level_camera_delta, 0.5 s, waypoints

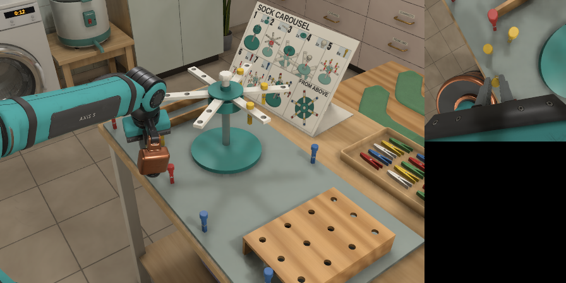R -189 731 930, -8 97 24, 95 0 32, 17. Camera 807, -2 61 79, 100 3 0

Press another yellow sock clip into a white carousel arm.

R557371479501511501483
